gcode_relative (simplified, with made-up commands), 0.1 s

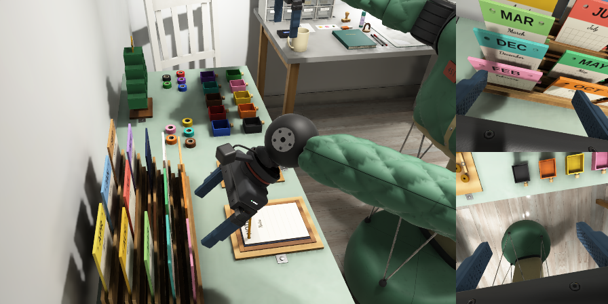R 608 -205 314, 0 0 -100, 0 -100 0, 110. L 929 289 168, 69 -5 -72, -8 -100 0, 110. Camera 1006 752 684, -19 -76 -62, -97 24 1

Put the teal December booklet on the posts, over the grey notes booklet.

T1 G91 G1 X0.0 Y-0.1 Z0.0
T2 G91 G1 X8.2 Y7.2 Z3.8 A-0.5 B-4.0 C0.0 S110.0
